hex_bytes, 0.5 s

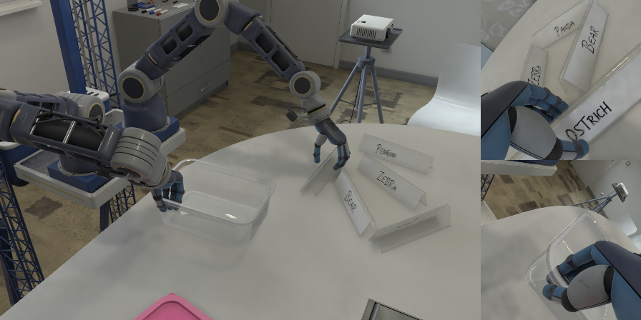R -158 597 732, -2 100 -5, 33 5 94, 0, tips 13 32 104, 18 45 105, 4 44 106, -11 42 102. L 240 633 962, -9 98 -15, -84 0 54, 41, tips 13 -12 104, 18 -65 105, 3 -66 105, -11 -66 102. Camera 663, 1 55 84, 100 -1 0

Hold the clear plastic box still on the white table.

800800800800800800FFF8008008008008008008008008008008008007FF7FE854800800800D3B8077467E680187C7F47FF8567F87FF872803
